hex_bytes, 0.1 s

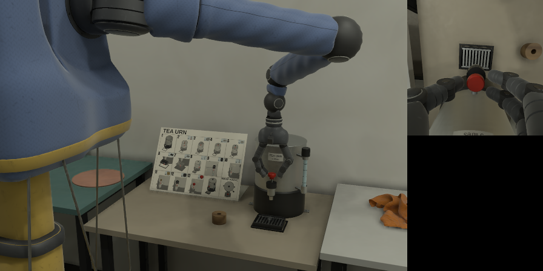R 250 567 1609, 0 100 -1, -94 0 35, 36, tips 0 -30 176, 15 29 178, -15 29 178. Base. Camera 779, 0 26 97, 100 1 0

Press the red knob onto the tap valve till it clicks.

81B800772800800800C0E800800800800800800800800800800800800
